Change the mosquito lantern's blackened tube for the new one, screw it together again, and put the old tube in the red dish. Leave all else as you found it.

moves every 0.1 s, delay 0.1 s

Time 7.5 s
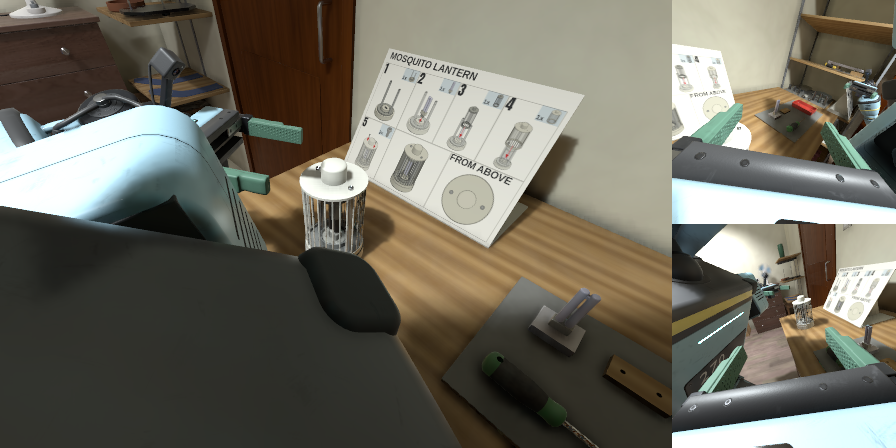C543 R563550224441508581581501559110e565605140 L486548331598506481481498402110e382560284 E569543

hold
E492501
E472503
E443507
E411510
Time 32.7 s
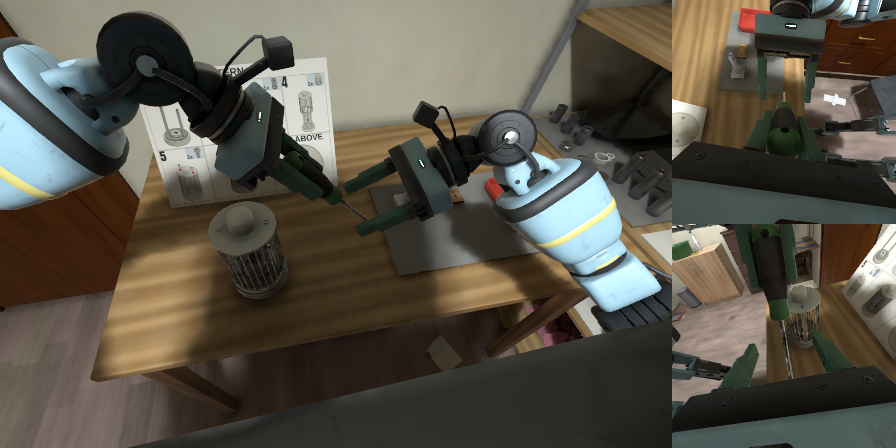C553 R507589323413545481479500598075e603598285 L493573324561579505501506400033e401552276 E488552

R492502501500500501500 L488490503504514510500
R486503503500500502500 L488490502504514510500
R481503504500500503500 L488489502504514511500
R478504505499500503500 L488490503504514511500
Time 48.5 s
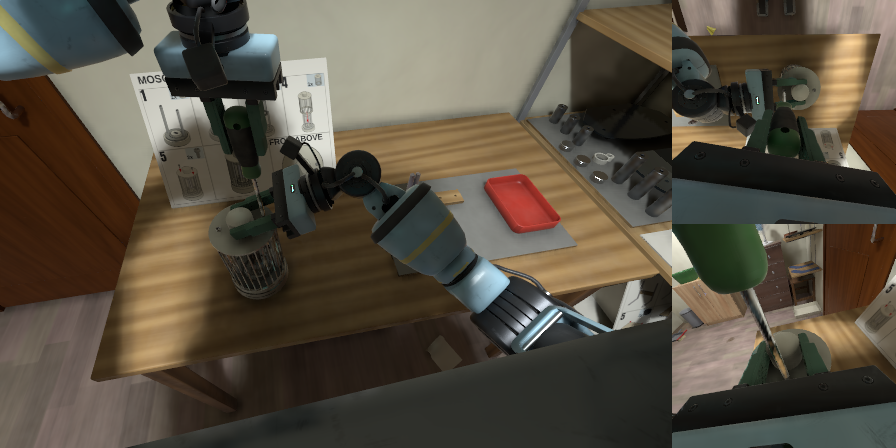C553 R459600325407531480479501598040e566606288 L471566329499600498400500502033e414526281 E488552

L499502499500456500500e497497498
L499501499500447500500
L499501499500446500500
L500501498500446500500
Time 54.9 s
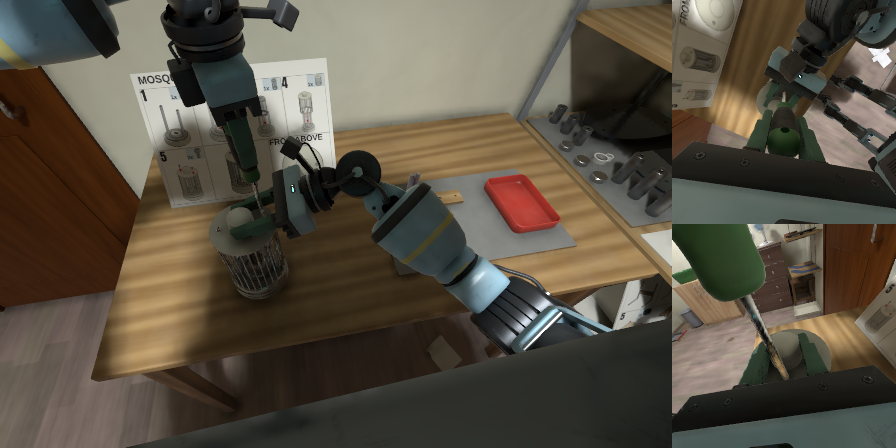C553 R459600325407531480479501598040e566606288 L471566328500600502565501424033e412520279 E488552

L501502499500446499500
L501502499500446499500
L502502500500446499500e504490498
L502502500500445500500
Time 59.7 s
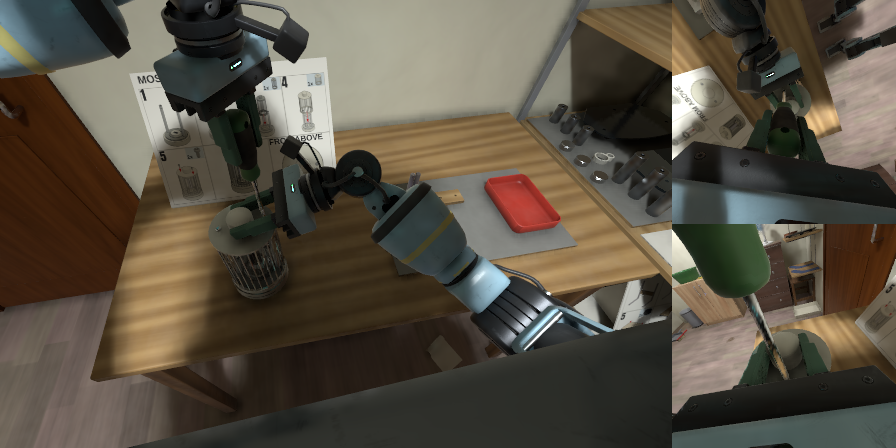C553 R459600325407531480479501598040e566606288 L471566328501600500474501403033e412524280 E488552

L500502499500445499500
L501502499500445499500e498493497
L501502499499446499500
L502502499500446499500
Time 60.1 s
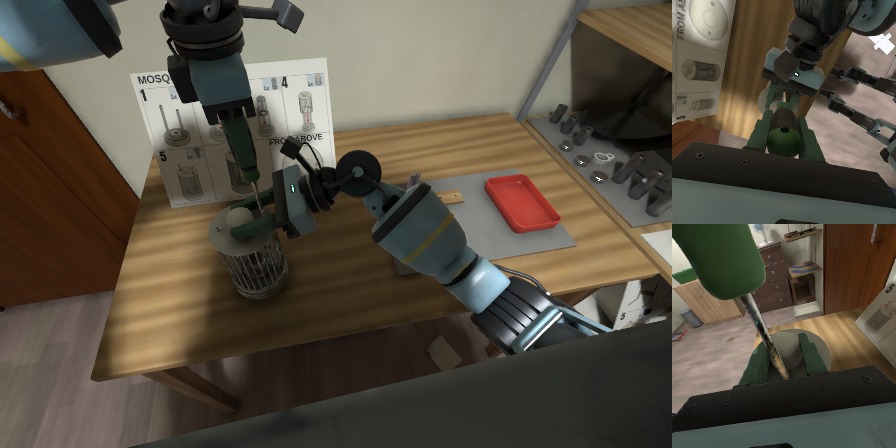C553 R459600325407531480479500598040e566606288 L471565328501600501554501416033e412521279 E488552

L502502499500446500500
L502502499500446499500
L501502500500446499500e502490497
L501502500500446499500
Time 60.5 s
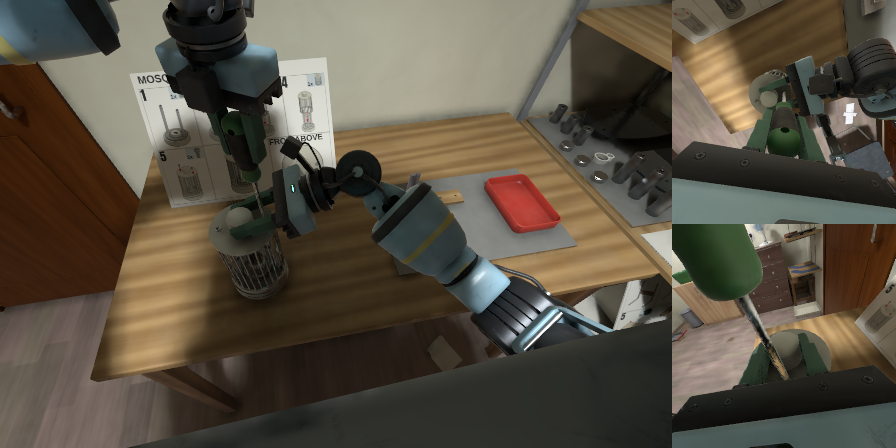C553 R459600325407531480479501598040e566606288 L472565328500600502599501484033e413517278 E488552

L502502500500446499500
L502502500500446500500
L501502501500446500500
L501502501500446499500
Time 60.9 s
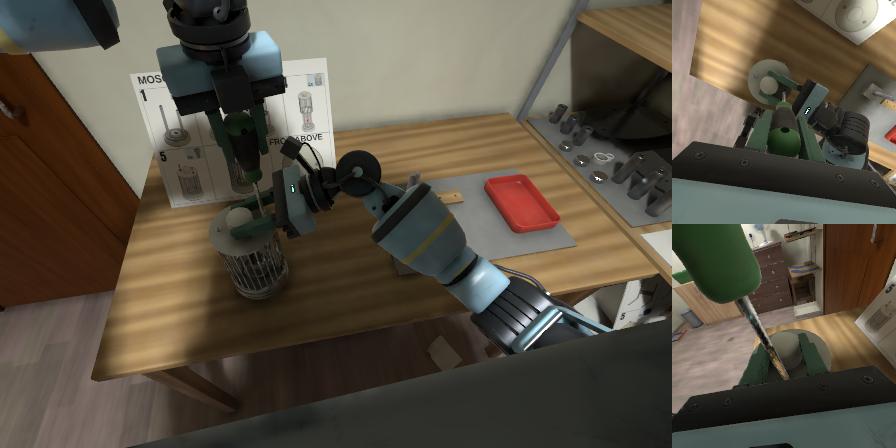C553 R459600325407531480479500598040e566606288 L472565328498600501579500562033e414514277 E488552

L500502501500449499500
L501502500500468500500
L500502500500489500500
L500502500
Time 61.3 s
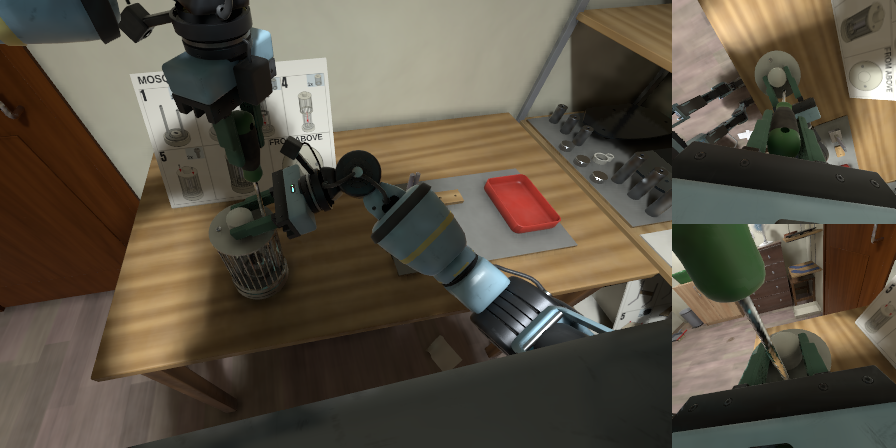C553 R459600325407531480479500598040e566606288 L472565328498600501539500592033e415512277 E488552

hold
L500501500500502500500
L500497500500507500500
L500493500500516500500
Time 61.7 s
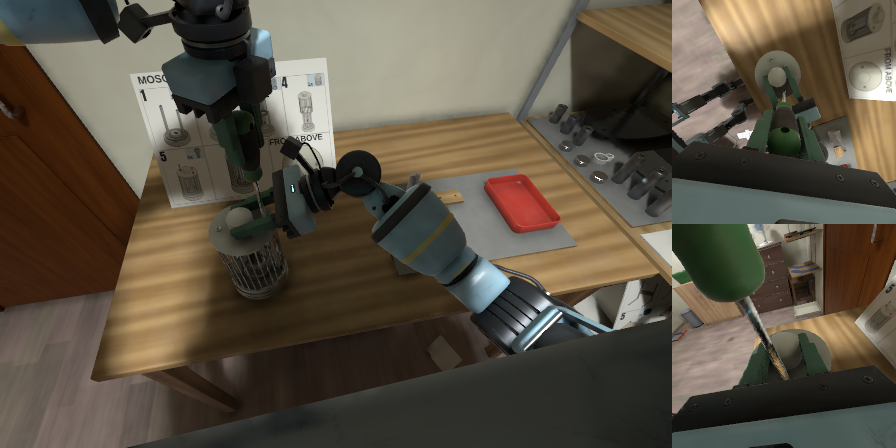C553 R459600325407531480479501598040e566606288 L472565328498600501543500590033e415512277 E488552

L500493500499532500500
L500497499499547500500e498504501
L500499500500553500500
L500499500500554500500
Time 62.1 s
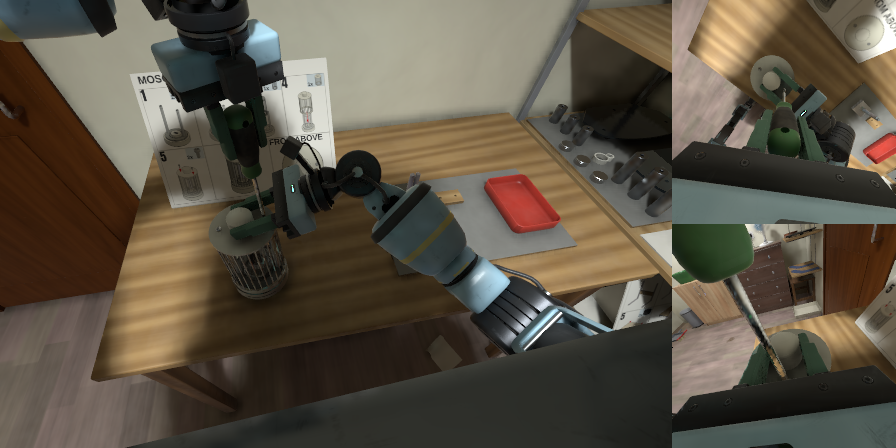C553 R459600325407531480479501598040e566606288 L472563328499600501589500546033e414514277 E488552

L499501499499554500500
L499500499500554500500
L499500499500554500500
L499500500500554500500
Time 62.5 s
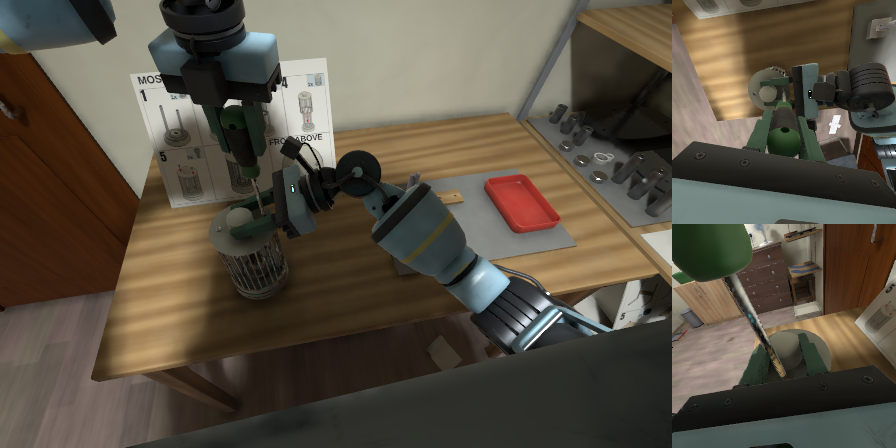C553 R459600325407531480479501598040e566606288 L472563328500600502594500466033e412518278 E488552

L499501501499555500500
L499500501499555500500e500506502
L500500500499555500500
L500499500500554500500
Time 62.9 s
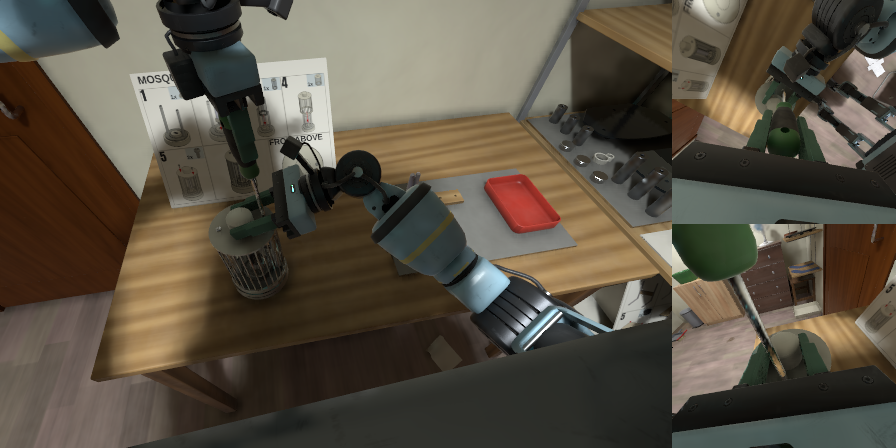C553 R459600325407531480479501598040e566606288 L471563328501600500537500407033e412521279 E488552

L500500501500553500500
L500500501500554500500
L500500501499554500500
L500500501499554501500
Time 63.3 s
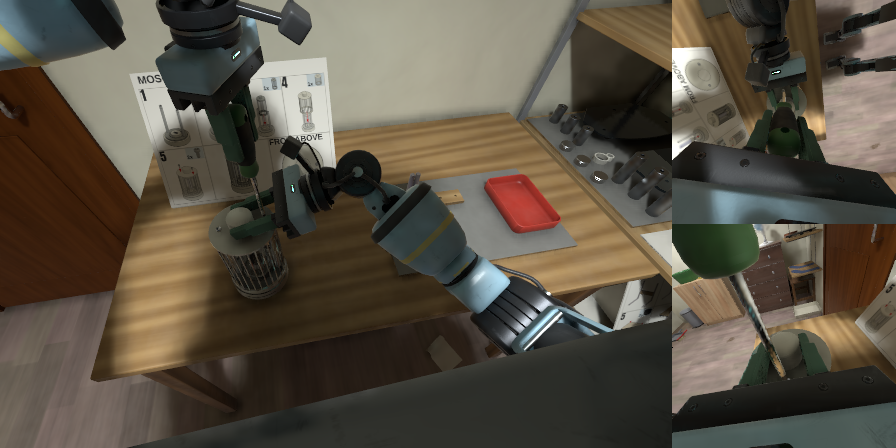C553 R459600325407531480479501598040e566606288 L471563328502600499457500410033e413524280 E488552

L501501501500554501500e504501502
L501500501500555500500
L500499501499555500500
L501500501499554500500
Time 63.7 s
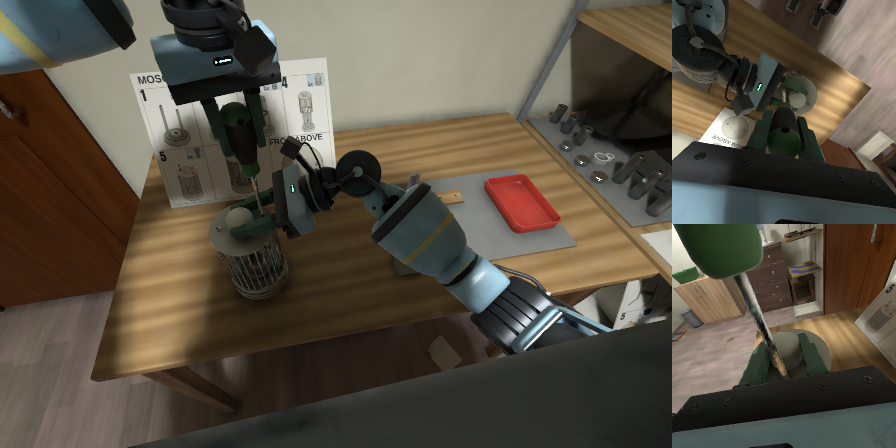C553 R459600325407531480479501598040e566606288 L471563329500600498404500472033e414526281 E488552

L501500500500554500500
L501501500500550500500e501493499
L500505500500531500500
L500507500500507500500
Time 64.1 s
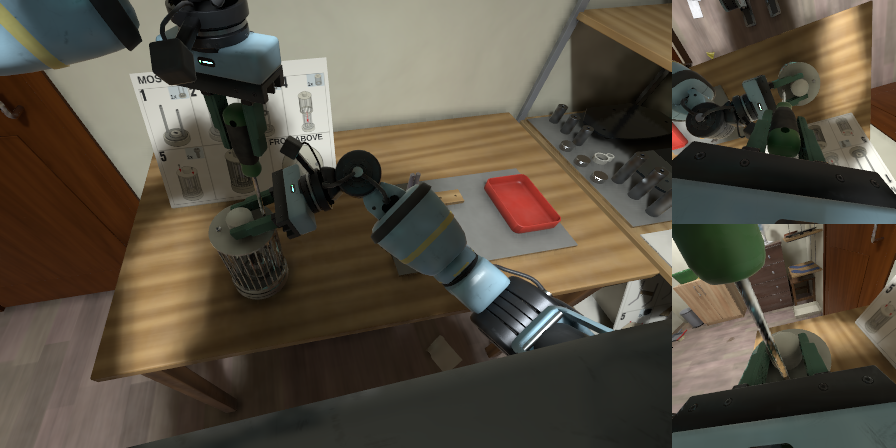C553 R459600325407531480479500598040e566606288 L472564329499600499408500538033e414525281 E488552

L499506500500479500500
L499502500500456500500
L499502499500447500500e498494498
L499502499500445500500
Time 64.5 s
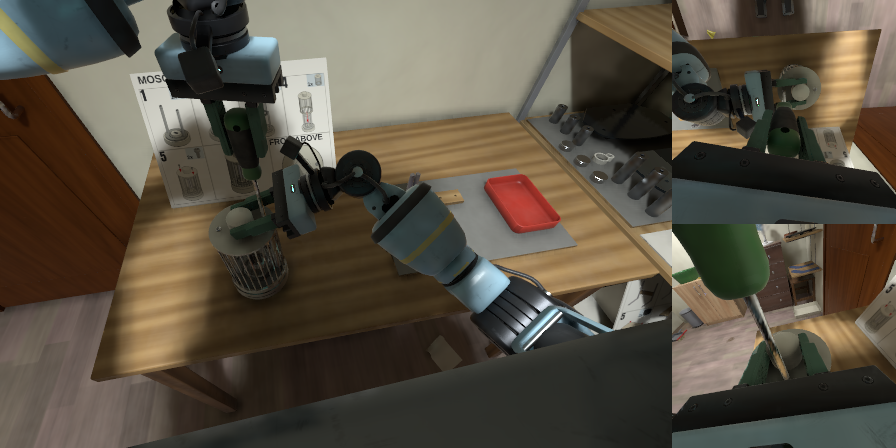C553 R459600325407531480479501598040e566606288 L471565329500600499401500487033e414524280 E488552

L499502499500444500500
L499502499500444500500
L499502498500445500500e496493496
L500502498500445500500
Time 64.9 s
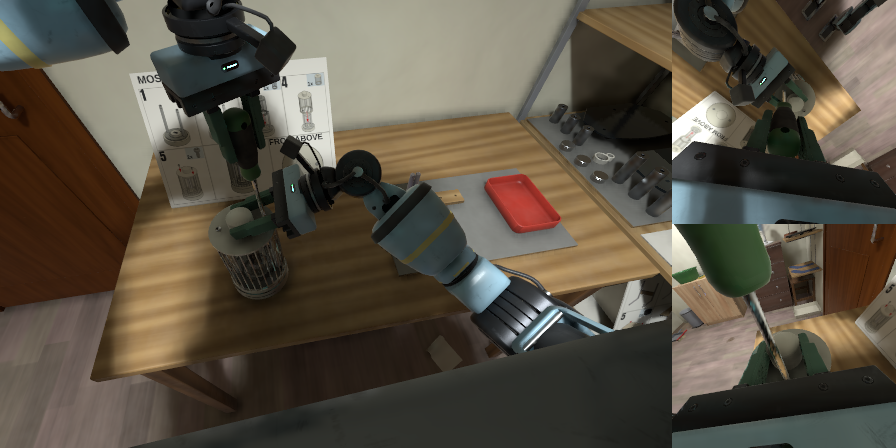C553 R459600325407531480479500598040e566606288 L471565329501600500444500417033e413521279 E488552

L500502498500445500500
L500502498500445500500
L500502498500444499500
L501502499499445499500e501492498
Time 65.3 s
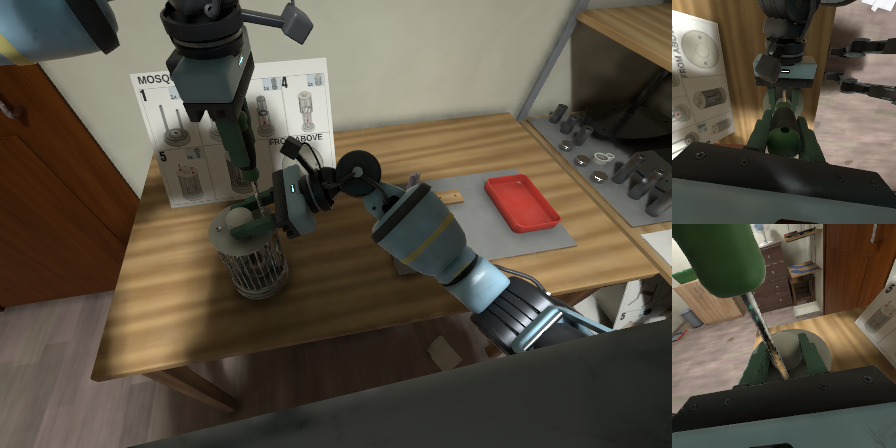C553 R459600325407531480479501598040e566606288 L471565328501600501524501403033e412519278 E488552

Re500501500 L501502499499445499500
L501502499500445500500e502490497
L501502499500446500500
L501502499500446500500
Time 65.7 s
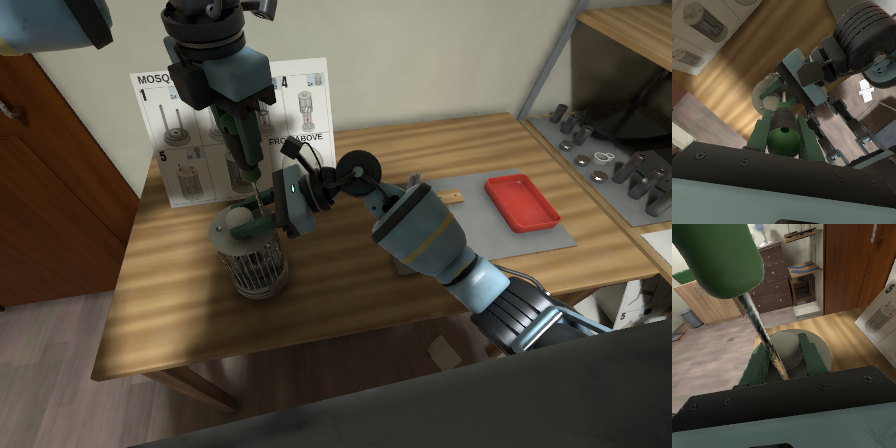C553 R459600325407531480479500598040e566606288 L471565328500600502588501453033e413514277 E488552

L501502500500447500500
L501502500500448500500
L501502500500447500500
L501502500500447500500
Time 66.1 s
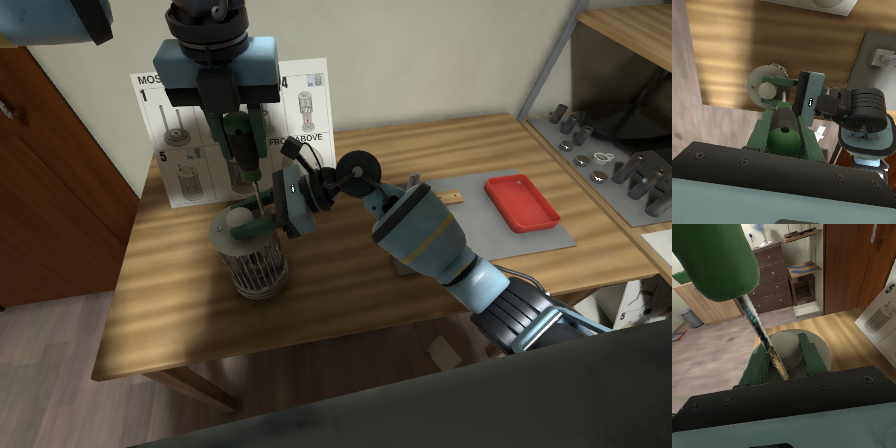C553 R459600325407531480479500598040e566606288 L472565328499600502595500532033e415511276 E488552

L500502501500446500500
L500502501500448500500
L500502500500467500500
L500502500500488500500
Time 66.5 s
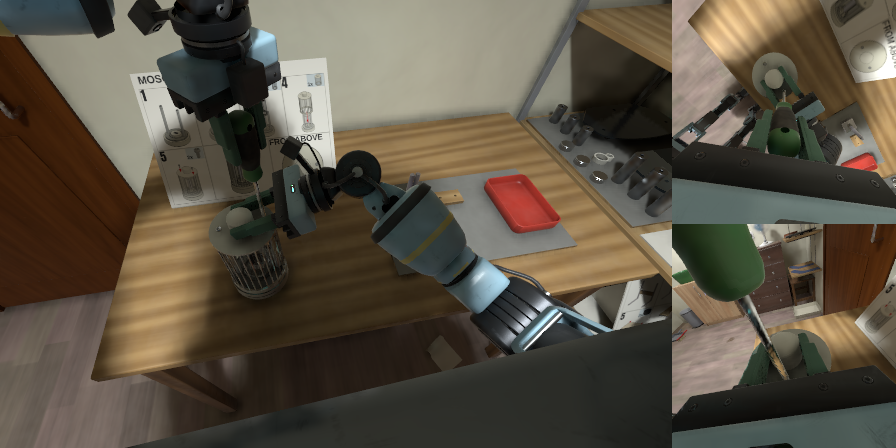C553 R459600325407531480479500598040e566606288 L472565328498600501552500585033e416508276 E488552

L500502500500498500500
hold
L500501500
L500494500
L500485500500502500500
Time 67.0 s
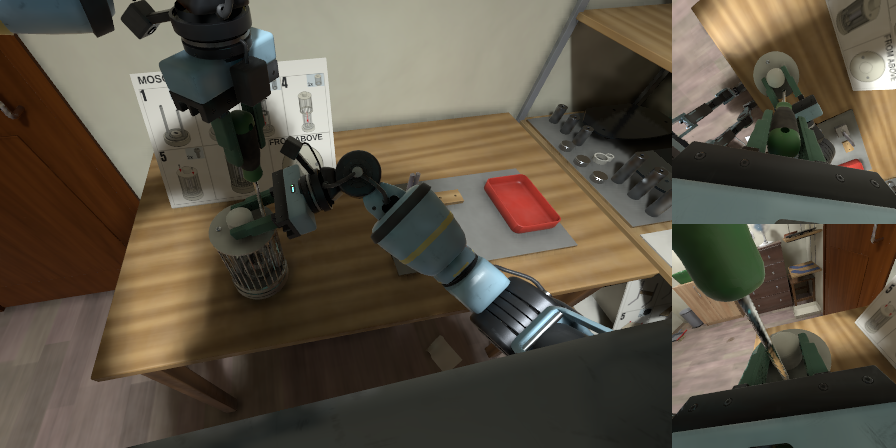C553 R459600325407531480479501598040e566606288 L472564328498600501550500587033e417508275 E488552

L497480499500508500500
L493482498500514500500
L482486497500517500500
L470491495500518500500
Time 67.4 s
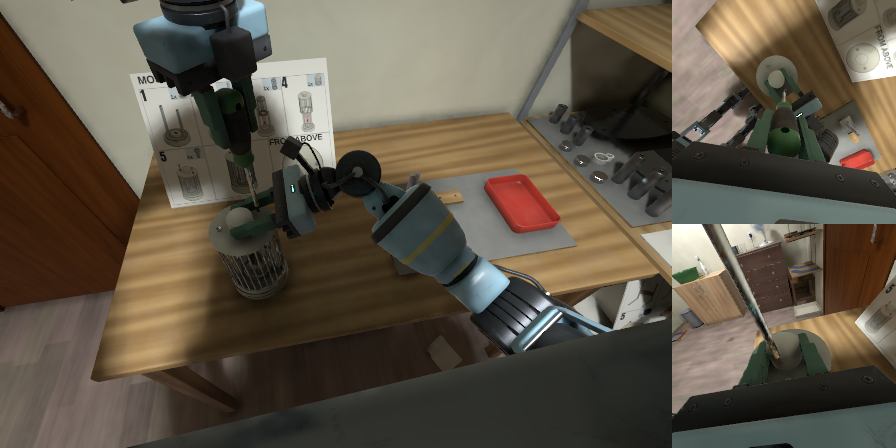C553 R459600325407531480479501598040e566606288 L468557327499600501565500576033e413506273 E488552

L464498493500518500500
L465504492499519500500
L476511494499518500500
L488515497500519500500
